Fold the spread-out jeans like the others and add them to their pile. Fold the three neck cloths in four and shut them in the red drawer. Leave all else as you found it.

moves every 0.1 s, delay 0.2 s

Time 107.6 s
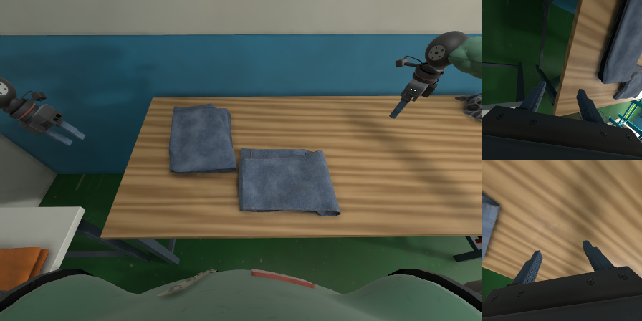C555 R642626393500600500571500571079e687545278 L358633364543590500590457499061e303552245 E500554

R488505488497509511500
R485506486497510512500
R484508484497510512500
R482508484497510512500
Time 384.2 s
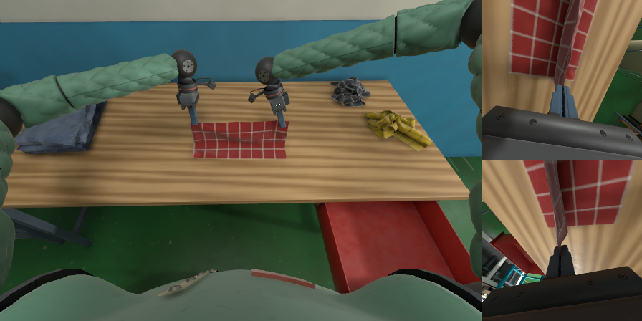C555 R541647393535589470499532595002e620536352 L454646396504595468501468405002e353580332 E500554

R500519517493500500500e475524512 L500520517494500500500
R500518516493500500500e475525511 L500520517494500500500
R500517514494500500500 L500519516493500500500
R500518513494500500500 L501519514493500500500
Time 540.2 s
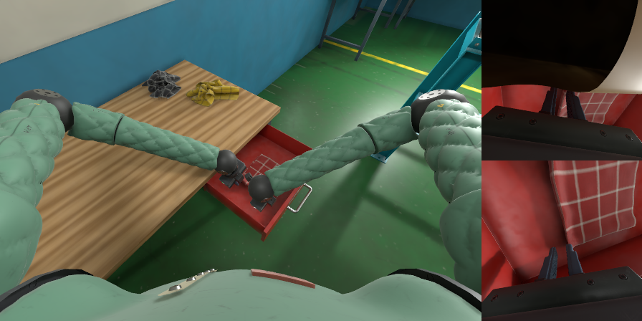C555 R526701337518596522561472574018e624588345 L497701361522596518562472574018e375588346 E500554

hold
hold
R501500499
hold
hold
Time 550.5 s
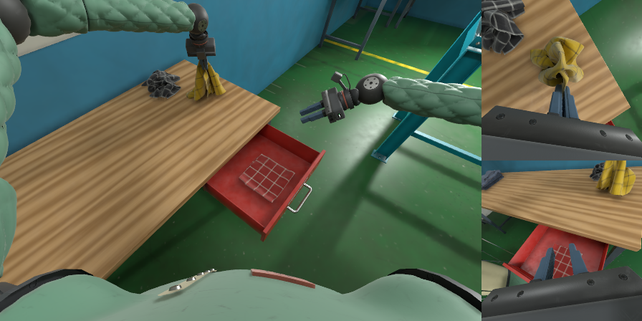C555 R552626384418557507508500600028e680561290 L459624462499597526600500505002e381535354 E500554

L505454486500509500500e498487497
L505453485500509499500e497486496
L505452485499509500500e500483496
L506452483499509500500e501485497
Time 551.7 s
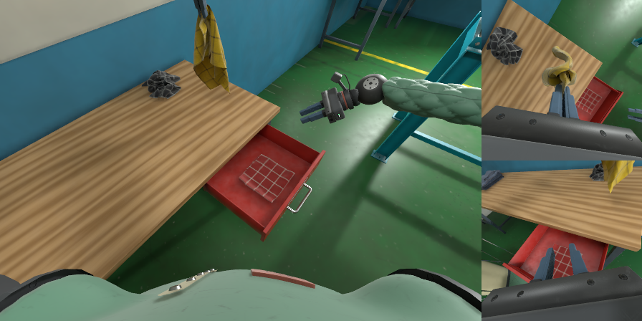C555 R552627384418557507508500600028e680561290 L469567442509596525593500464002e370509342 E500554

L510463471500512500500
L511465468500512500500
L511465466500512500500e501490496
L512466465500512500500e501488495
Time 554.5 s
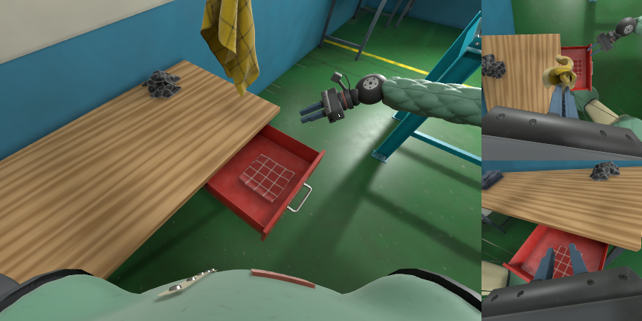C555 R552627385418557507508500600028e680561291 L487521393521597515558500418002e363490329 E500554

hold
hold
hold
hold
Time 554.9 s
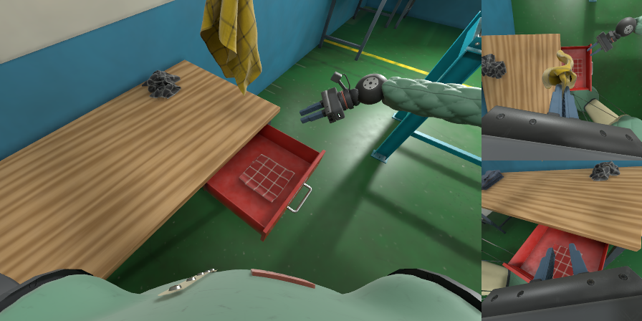C555 R552627385418557507508500600028e680561291 L487521393521597515558500418002e363490329 E500554

hold
hold
hold
hold
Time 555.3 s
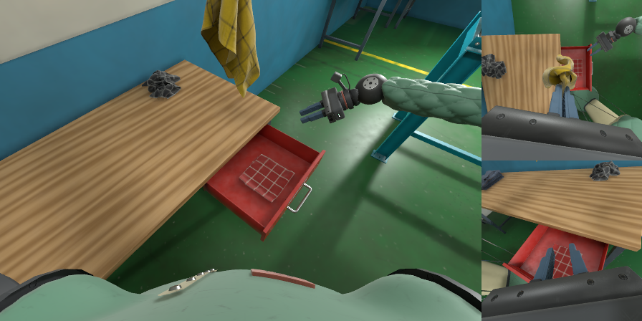C555 R552627385418557507508500600028e680561291 L487521393521597515558500418002e363490329 E500554

hold
hold
hold
hold
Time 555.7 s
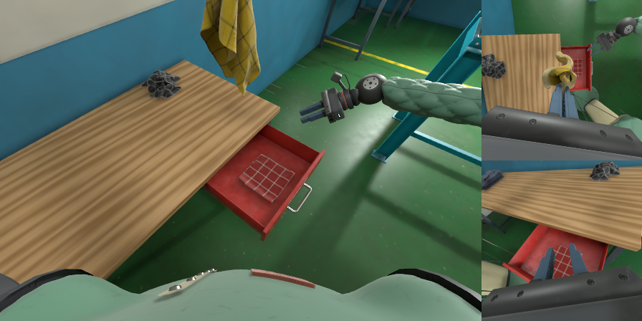C555 R552627385418557507508500600028e680561291 L487521393521597515558500418002e363490329 E500554

hold
hold
hold
hold
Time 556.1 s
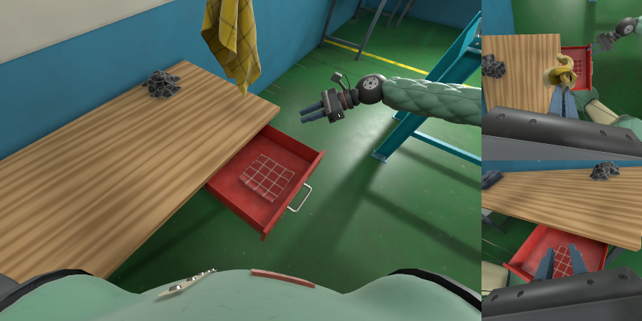C555 R552627385418557507508500600028e680561291 L487521393521597515558500418002e363490329 E500554

hold
hold
hold
hold
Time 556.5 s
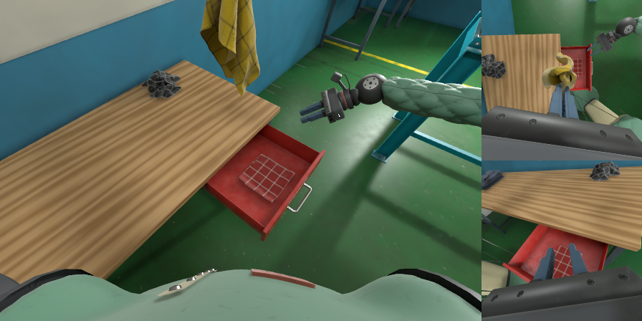C555 R552627385418557507508500600028e680561291 L487521393521597515558500418002e363490329 E500554

hold
hold
hold
hold
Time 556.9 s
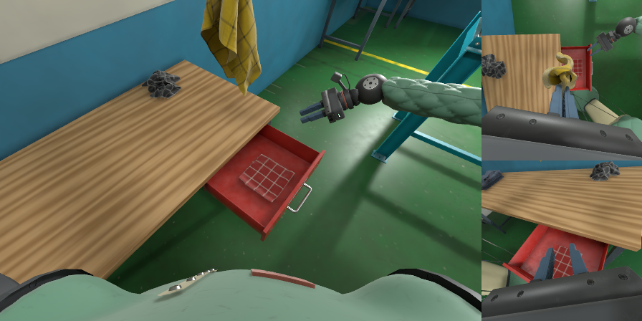C555 R552627385418557507508500600028e680561291 L487521393521597515558500418002e363490329 E500554

hold
hold
hold
hold
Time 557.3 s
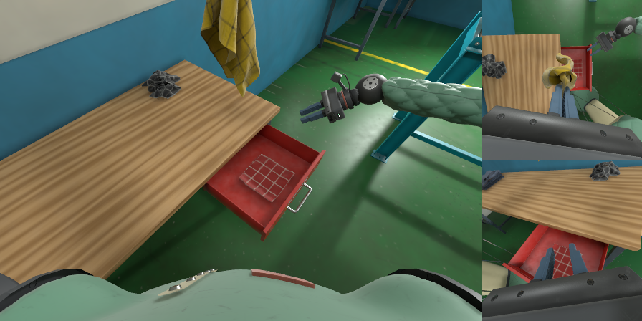C555 R552627385418557507508500600028e680561291 L487521393521597515558500418002e363490329 E500554

hold
hold
hold
hold
hold
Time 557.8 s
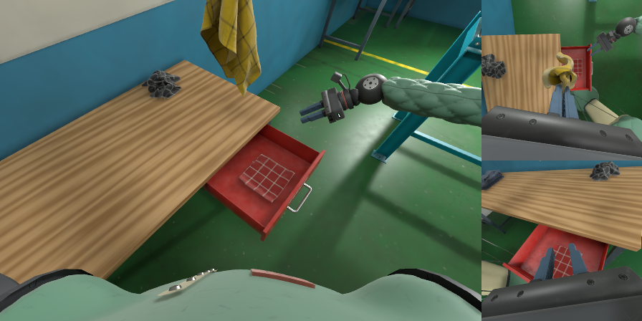C555 R552627385418557507508500600028e680561291 L487521393521597515558500418002e363490329 E500554

B500500502
B500500510
R499498499 B500500521
B500500532
B500500541
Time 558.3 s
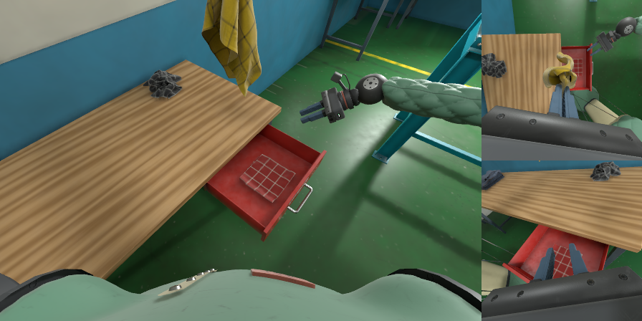C555 R552627385418557507508500600028e680561291 L487521393521597515558500418002e363490329 E500554

B500500551
B500500558
B500500566
B500500572
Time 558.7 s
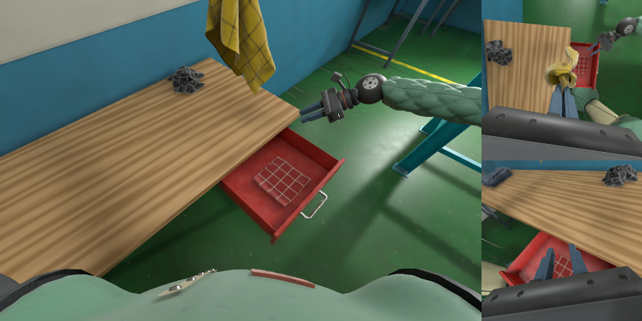C555 R552626385418557507508500600028e680561291 L487521393521597515558500418002e363490329 E500554

B500500576
B500500578
B500500579
B500500580
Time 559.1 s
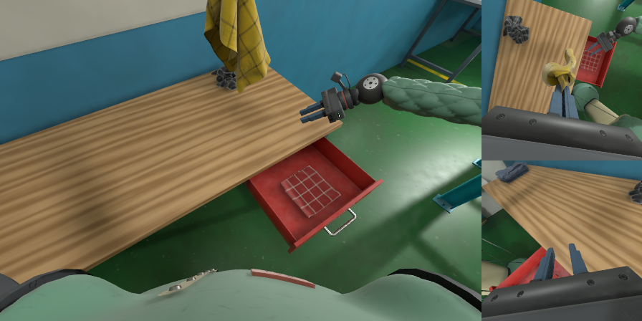C555 R552626384418557507508500600028e680561291 L487521392521597515558500418002e363490329 E500554

B500500578
B500500572
B500500567
B500500562
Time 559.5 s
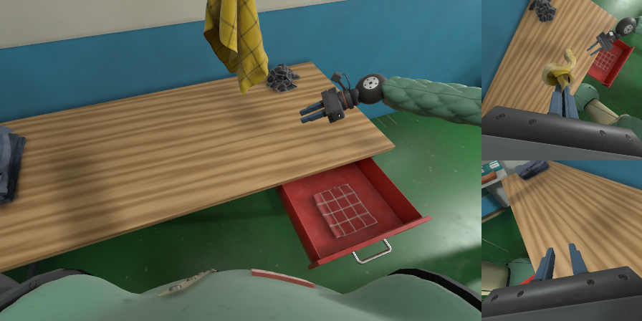C555 R552626384418557507508500600028e680561290 L487521392521597515558500418002e363490329 E500554

B500500556
B500501546
B500501537
B500500527
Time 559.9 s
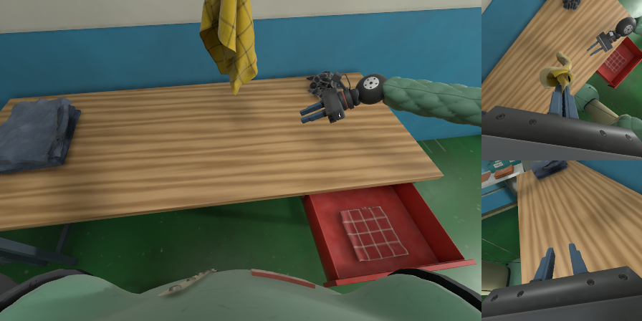C555 R553626384418557507508500600028e681561291 L488521392521597515558500418002e364490329 E500554

B500500517
hold
hold
hold
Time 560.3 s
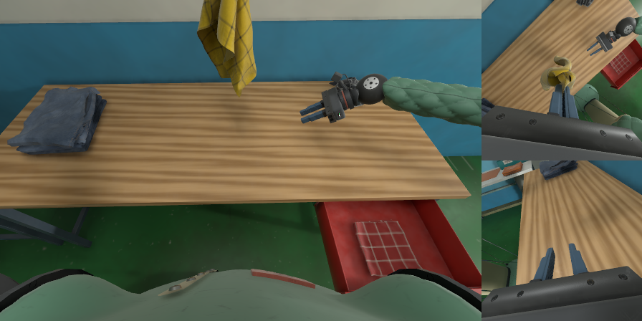C555 R553626385418557507508500600028e681561290 L488521392521597515558500418002e364490329 E500554

hold
hold
hold
hold
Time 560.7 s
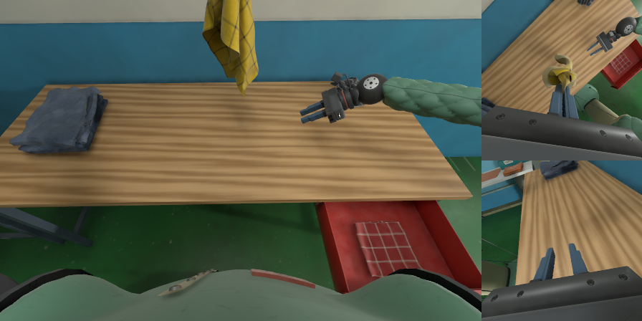C555 R553627385418557507508500600028e680561291 L488521393521597515558500418002e363490329 E500554

hold
hold
hold
hold
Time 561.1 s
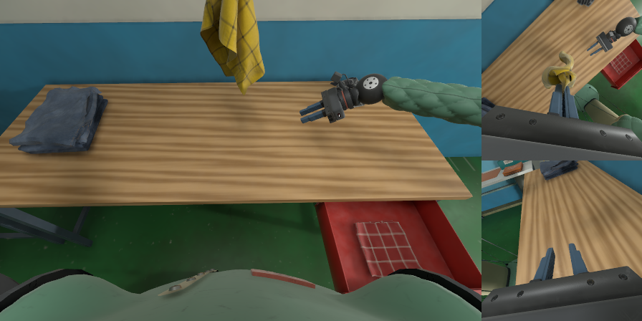C555 R552626385418557507508500600028e680561291 L487521393521597515558500418002e364490329 E500554

hold
hold
hold
hold
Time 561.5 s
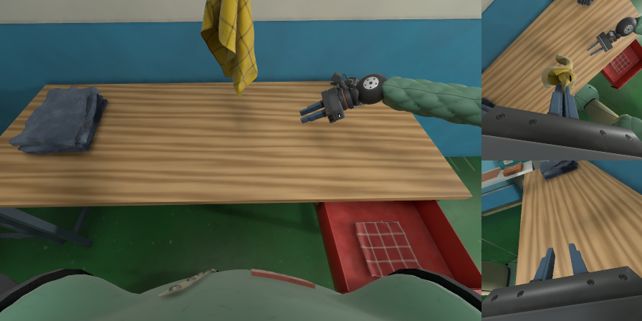C555 R552626385418557507508500600028e680561291 L487521393521597515558500418002e363490329 E500554

hold
hold
hold
hold
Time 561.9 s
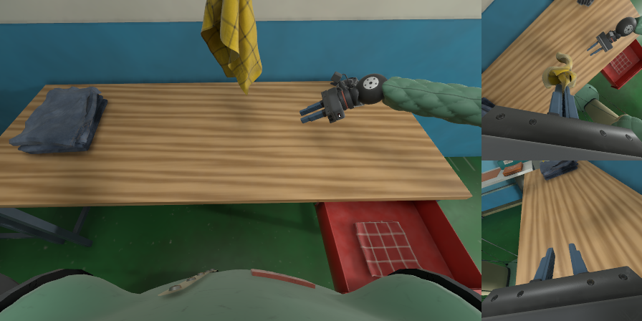C555 R552626385418557507508500600028e680561291 L487521393521597515558500418002e364490329 E500554

hold
hold
hold
hold
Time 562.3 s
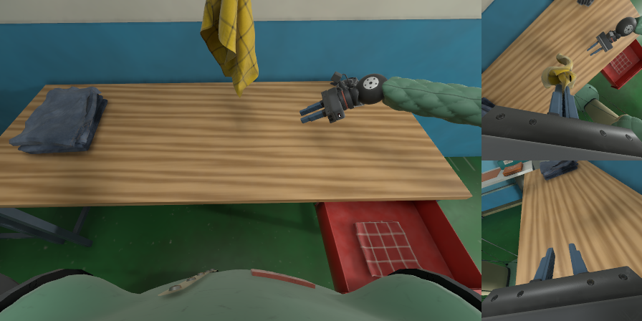C555 R552626385418557507508500600028e680561291 L487521393521597515558500418002e363490329 E500554

hold
hold
hold
hold
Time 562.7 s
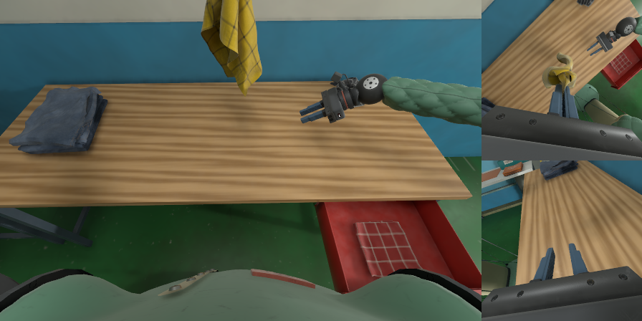C555 R552626385418557507508500600028e680561291 L487521393521597515558500418002e363490329 E500554

hold
hold
hold
hold
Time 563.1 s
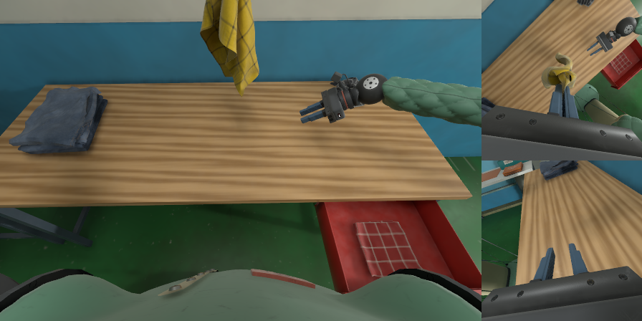C555 R552626385418557507508500600028e680561291 L487521393521597515558500418002e363490329 E500554

hold
hold
hold
hold
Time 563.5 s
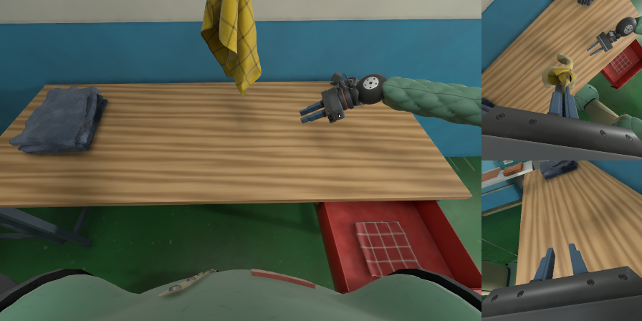C555 R552626385418557507508500600028e680561291 L487521393521597515558500418002e363490329 E500554

hold
hold
hold
hold
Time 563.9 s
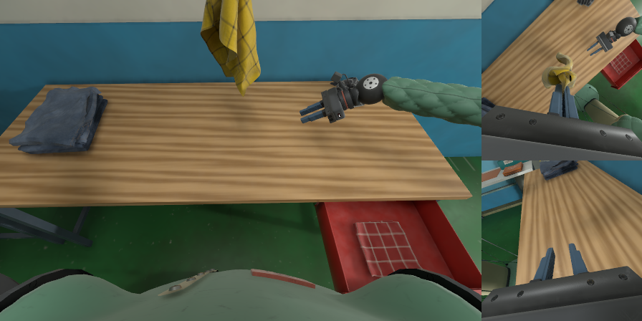C555 R552626385418557507508500600028e680561291 L487521393521597515558500418002e363490329 E500554

hold
hold
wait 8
R494494498500500503500
R490488497501500507500
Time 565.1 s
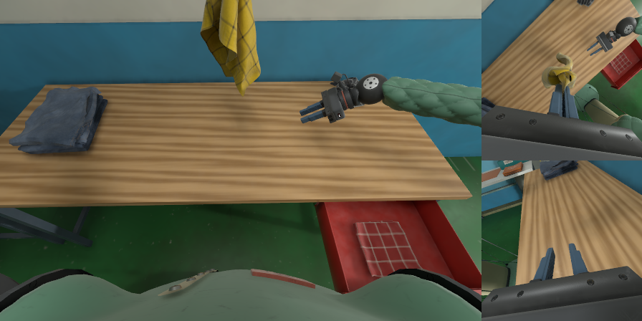C555 R552626385418557507508500600028e680561291 L487521393521597515558500418002e363490329 E500554

R485482497501500511500
R482477497501500514500
R481476496501500515500
R481476496502500515500
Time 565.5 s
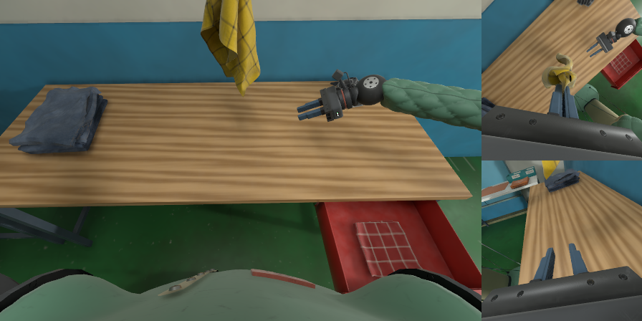C555 R548621384412547507508500600028e680564290 L487521393521597515558500418002e363490329 E500554

R480476496502500515500e494528502
R481475496501500515500e493533501
R481475496501500516500e491537501
R482477496501500515500e489540501
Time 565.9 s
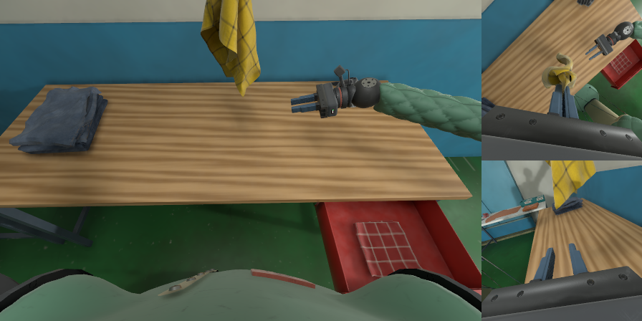C555 R541612383404529508508500600028e679572289 L487521393521597515558500418002e363490329 E500554

R485481496501500512500e489535502
R490486497501500509500e491526502
R494491498
R497496499500500502500
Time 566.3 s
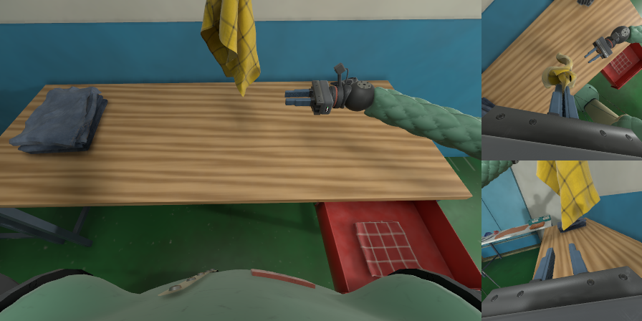C555 R533602382401507508508500600028e677586288 L487521393521597515558500418002e364490329 E500554

hold
hold
hold
R499499498
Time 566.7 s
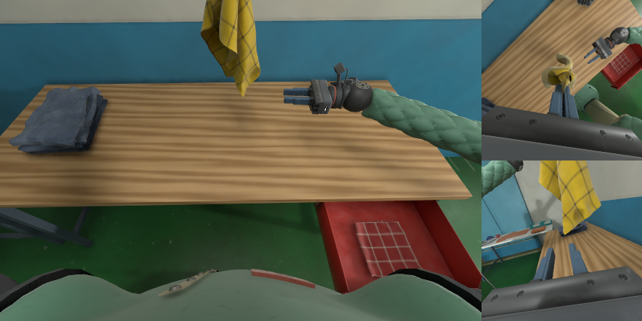C555 R532601382400503508508500600028e676589287 L487521393521597515558500418002e364490329 E500554

hold
R498499498
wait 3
R497498499501500502500 L498497498500503500500
R494498498501500505500e491522502 L498496498500506500500
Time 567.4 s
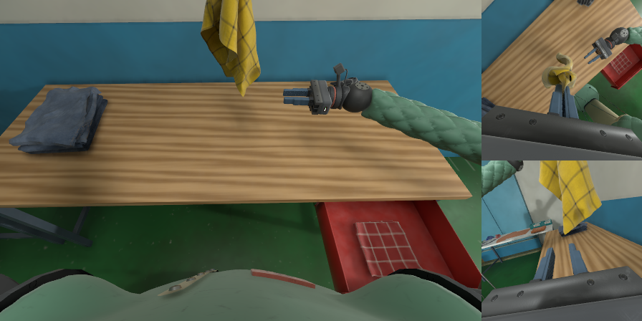C555 R532601381400503508508500600028e676589287 L487521393521597515558500418002e364490329 E500554

R490499497500500508500e486536500 L499494499500509500500
R487498497501500511500e481545499 L499493499500511500500
R487498497501499512500e478547499 L499493499500512500500
R486498496501499512497e475549498 L498493498500513500500
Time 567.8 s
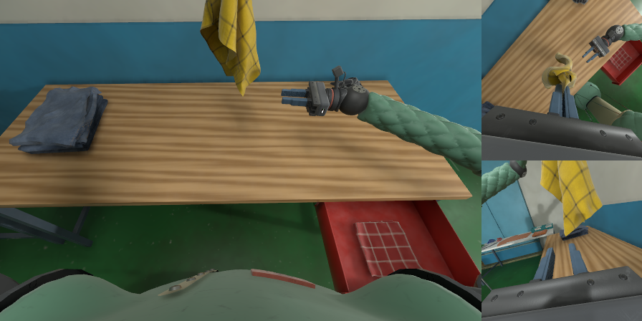C555 R530601381400496508508500600028e673597287 L487520393522597513551500414002e364491330 E500554

R486498496501500512500e472550496 L498492498500513500500
R486498497501500512500e470549496 L499492498500512499500
R486498497501499512500e467548496 L499492498500512500500
R486498497501499512500e464549495 L499492499500513500500
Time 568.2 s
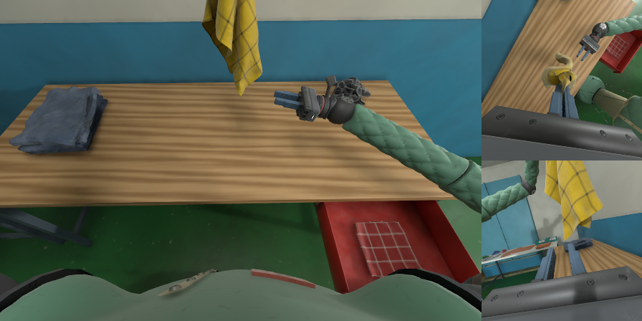C555 R525601380403478507507500600025e664617284 L487517393524597508533500406002e364493331 E500554

R486497497501500511500e464545495 L500493499500513500500
R485498497500500512500e461544495 L499493498500513500500
R486498497500499512500e457543495 L499492498501512500500
R485498497501499512500e451544493 L499492498501512500500
